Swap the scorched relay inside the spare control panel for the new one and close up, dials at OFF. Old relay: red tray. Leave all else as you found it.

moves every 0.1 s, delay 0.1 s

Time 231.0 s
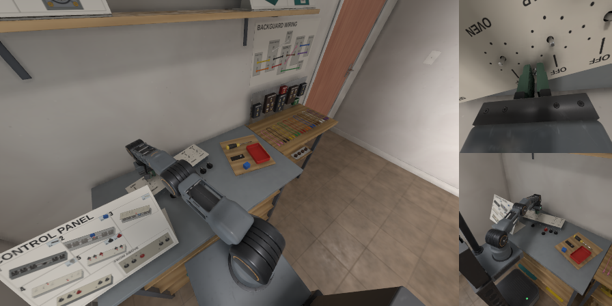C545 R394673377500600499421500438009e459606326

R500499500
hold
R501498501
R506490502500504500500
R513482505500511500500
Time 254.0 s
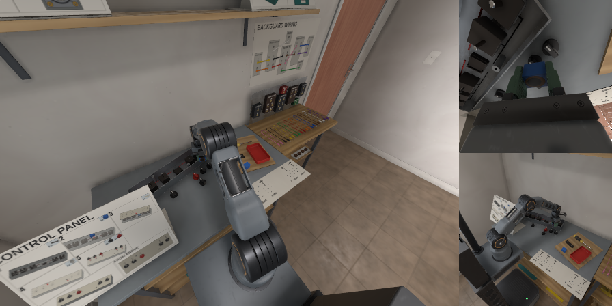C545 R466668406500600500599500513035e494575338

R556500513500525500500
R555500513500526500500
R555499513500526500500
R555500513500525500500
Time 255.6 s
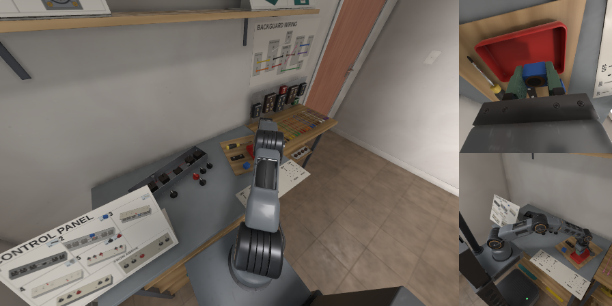C545 R550673426500600499533499406035e534591349

hold
R499501500
hold
hold
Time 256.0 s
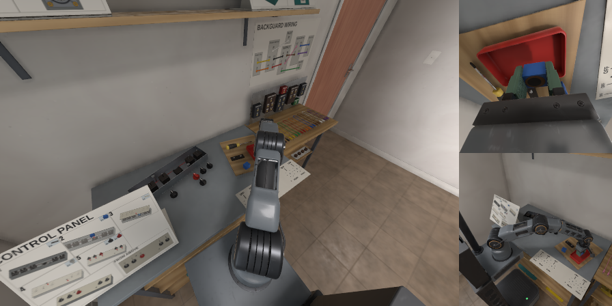C545 R551674426500600500533500406035e535591349

hold
R500513500
R500526500
R500528500
R500519500
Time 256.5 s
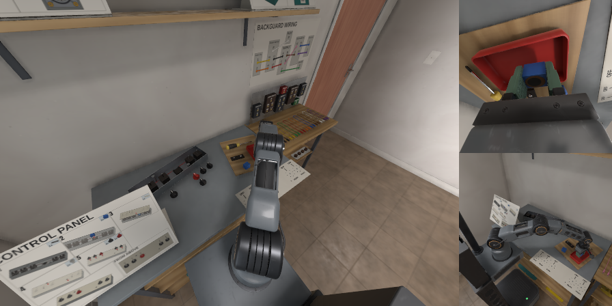C545 R551681426500600499533499406035e535596351

R500510500
hold
R500500500
hold
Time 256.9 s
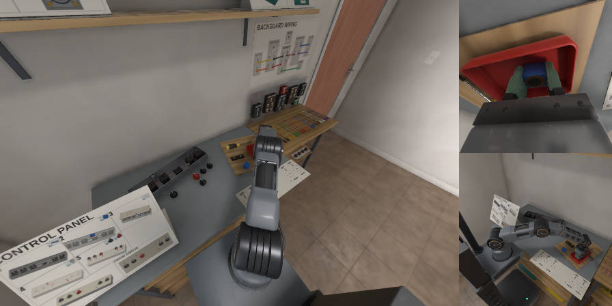C545 R551684426500600500533500406035e535597351

hold
R500501500
R500503500500500500512
hold
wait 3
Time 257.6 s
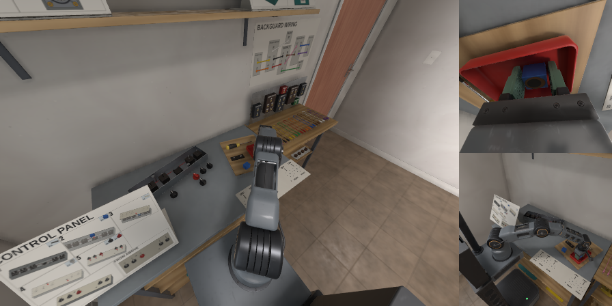C545 R551685426500600500533500406047e535598351

hold
R500497500
R500486500
R498474498500497500503
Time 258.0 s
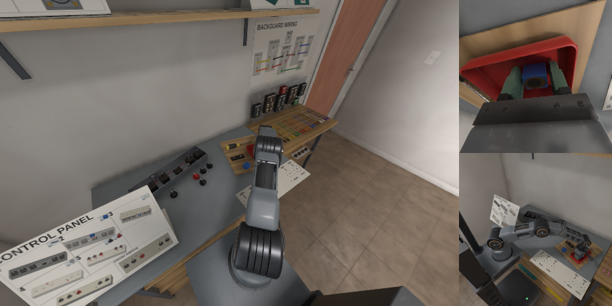C545 R551682426500600500533500406047e535596351

R494472494500485500500
R488479489500471500500
R483487484500459500500
R480492481500452500500
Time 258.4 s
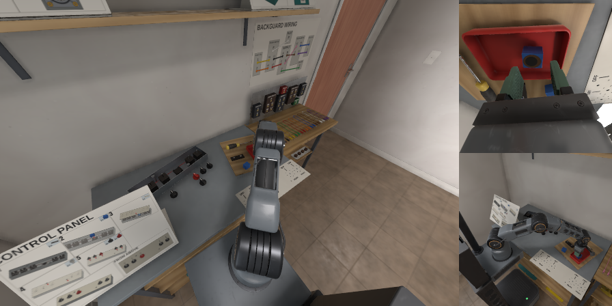C545 R546674422500600500565500424050e533585347

R479494480500448500500
R479494480500447499500
R479494480500447499500
R479494480500447500500
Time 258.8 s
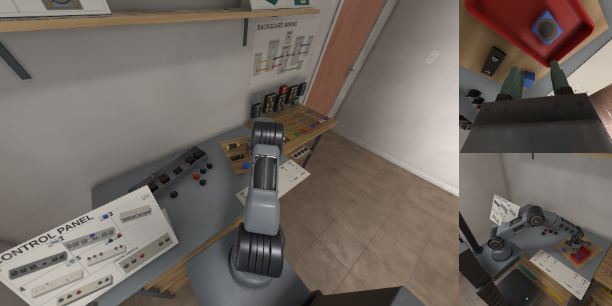C545 R536671412500600500600500498050e528575343

R479494480499447500500
R479495480499449499500
R483501484500458499500
R488507488500470500500
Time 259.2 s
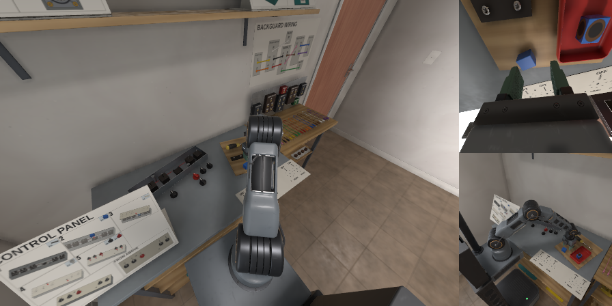C545 R529670405501600500583499556050e524568338

R494508494500484501500
R498505498500494500500
hold
R500501500
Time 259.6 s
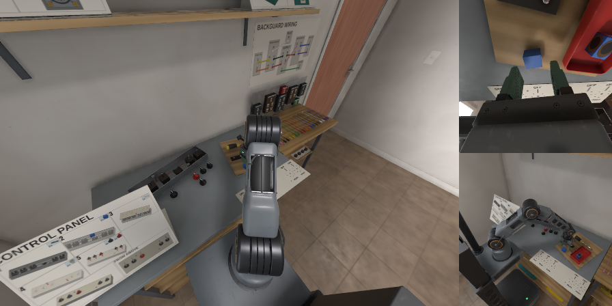C545 R528672404500600500574500567050e523568338

hold
hold
hold
R499510499500502500500
R497520498500504500500
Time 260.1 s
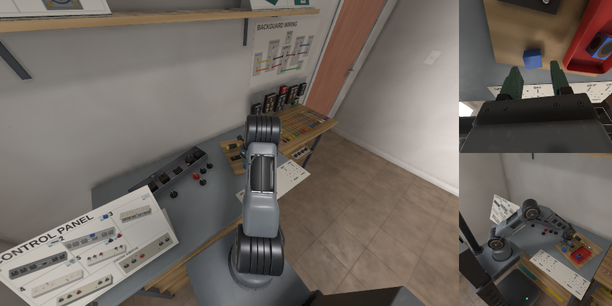C545 R528674404500600500575500567050e523569339

R497524498
R498521499500502500500
R499519500
R499516500
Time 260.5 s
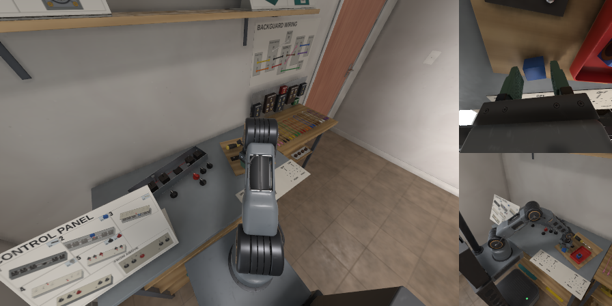C545 R527683403500600500577500564050e523574342

R500510500
hold
hold
R500500500500500500460
R500500500500500500460
